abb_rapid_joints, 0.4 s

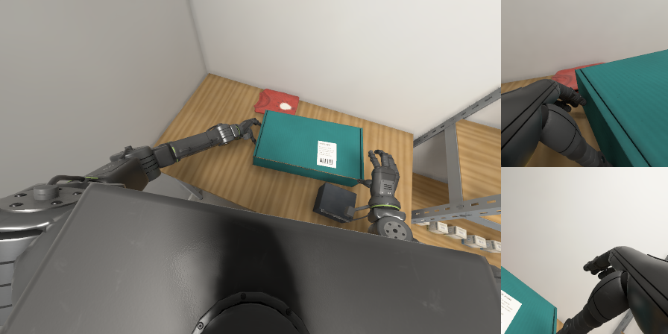R joints -49 48 3 135 113 34 -75, 382 -306 1017, 75 -3 -67, 66 -3 75, 81, tips 13 -11 103, 18 86 105, 3 90 105, -11 90 102, -24 88 86. L joints 35 31 -67 76 19 -15 74, 566 61 850, 13 -58 -80, -98 2 -17, 81, tips 13 10 103, 18 -82 106, 4 -90 105, -10 -90 102, -24 -88 86. Torso joints 844. Base. Camera 111 10 1491, 40 7 -91, 18 -98 0
T_ROB_R: MoveAbsJ [-48.7,48.1,2.6,134.6,112.7,33.8,-75.3], vmax, fine, tool0;
T_ROB_R: g_MoveTo 80.6;
T_ROB_R: Set_thumb [12.5,-10.7,103.2];
T_ROB_R: Set_index [17.8,85.6,105.4];
T_ROB_R: Set_middle [3.1,89.9,105.0];
T_ROB_R: Set_ring [-10.7,89.9,101.9];
T_ROB_R: Set_little [-23.8,88.3,85.5];
T_ROB_L: MoveAbsJ [34.6,30.7,-66.8,76.1,18.6,-15.3,74.4], vmax, fine, tool0;
T_ROB_L: g_MoveTo 80.6;
T_ROB_L: Set_thumb [12.6,10.2,103.3];
T_ROB_L: Set_index [17.9,-82.3,105.9];
T_ROB_L: Set_middle [3.8,-90.2,105.1];
T_ROB_L: Set_ring [-10.1,-89.9,102.3];
T_ROB_L: Set_little [-23.5,-88.1,85.6];
Set_torso [844.0];
Set_base [0.0,0.0,0.0];

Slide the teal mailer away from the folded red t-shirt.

T_ROB_R: MoveAbsJ [-48.7,48.1,2.7,134.6,112.7,33.7,-75.3], vmax, fine, tool0;
T_ROB_R: Set_thumb [12.7,-10.8,102.9];
T_ROB_R: Set_index [18.0,89.2,103.6];
T_ROB_R: Set_middle [3.2,90.1,104.8];
T_ROB_R: Set_ring [-10.6,89.9,102.0];
T_ROB_R: Set_little [-23.8,88.5,85.5];
T_ROB_L: MoveAbsJ [35.0,25.1,-66.6,73.9,17.2,-17.5,73.3], vmax, fine, tool0;
T_ROB_L: g_MoveTo 80.4;
T_ROB_L: Set_thumb [12.6,9.3,103.4];
T_ROB_L: Set_index [17.7,-80.4,106.8];
T_ROB_L: Set_middle [3.8,-90.1,105.1];
T_ROB_L: Set_ring [-10.0,-89.7,102.4];
T_ROB_L: Set_little [-23.5,-88.1,85.7];
Set_base [-0.2,0.1,0.0];
